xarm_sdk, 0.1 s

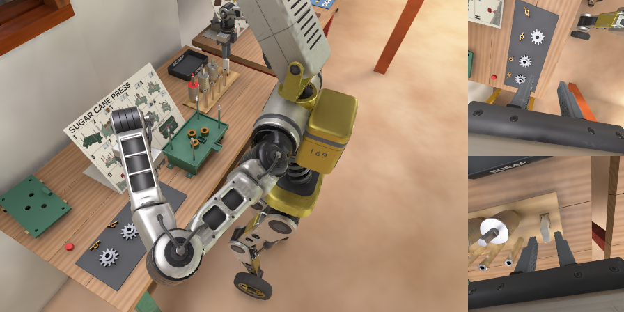R 472 -544 127, 0 0 -100, -9 -100 0, 30. L 330 319 307, 0 0 -100, -100 1 0, 42. Base. Camera -20 646 975, 20 -58 -79, -92 -38 5
right.set_servo_cartesian([471.7, -544.3, 127.0, -179.9, -0.2, -5.1])
right.set_gripper_position(230)
left.set_servo_cartesian([330.4, 319.5, 307.2, -179.8, 0.0, -90.6])
left.set_gripper_position(322)
base.move(0.0, 0.0, 0.0)

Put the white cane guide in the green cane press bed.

right.set_servo_cartesian([471.1, -543.6, 120.0, -179.9, -0.2, -5.1])
